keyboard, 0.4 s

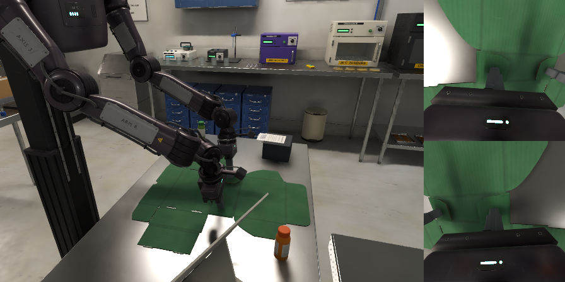R 21 523 661, 20 96 21, -23 25 -94, 0. L 62 522 828, 8 96 -28, -23 -26 -94, 0. Base. Camera 544, -1 42 91, 100 1 0

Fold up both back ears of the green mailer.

R> d1 r20 s1 k1 j1 L> d1 r20 w2 i2
